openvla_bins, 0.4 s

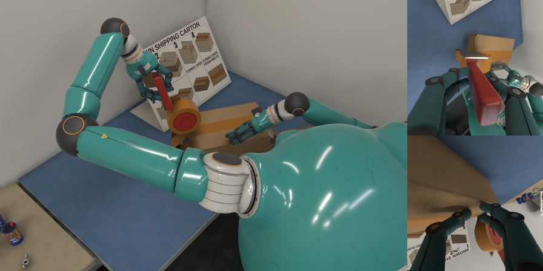R 95 0 1225, -77 39 51, -35 41 -84, 14, tips 0 -15 145, 12 16 147, -12 15 146. L -123 -132 1119, 43 55 72, 86 -50 -13, 17, tips 0 17 145, 12 -17 147, -12 -17 147. Base. Camera 1786, 0 -73 -69

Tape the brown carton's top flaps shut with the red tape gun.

128 128 128 128 128 128 55 128 128 127 128 128 128 128 128 128 99 147 135 144 165 89 5 128 128 128 128 128 128 128 128 128 128 128 128
